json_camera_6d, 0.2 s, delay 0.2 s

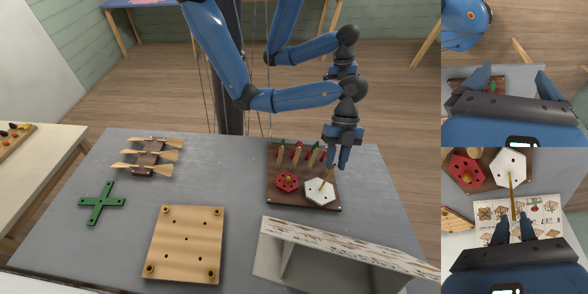R 352 54 629, -1 94 34, 98 7 -17, 25. L 501 -232 871, 22 73 65, 92 6 -38, 94. Base. Camera 721, -8 -65 -76
{"right": {"position": [0.352, 0.054, 0.629], "rotation": [0.181, -0.328, 0.927, 0.983, 0.074, -0.166], "gripper": 0.025}, "left": {"position": [0.501, -0.232, 0.871], "rotation": [0.318, -0.683, 0.658, 0.921, 0.059, -0.384], "gripper": 0.094}, "base": [0.000, 0.000, 0.000]}

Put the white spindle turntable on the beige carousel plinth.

{"right": {"position": [0.354, 0.068, 0.644], "rotation": [0.181, -0.325, 0.928, 0.983, 0.073, -0.166], "gripper": 0.025}, "left": {"position": [0.501, -0.232, 0.872], "rotation": [0.318, -0.683, 0.658, 0.921, 0.059, -0.384], "gripper": 0.094}, "base": [0.000, 0.000, 0.000]}
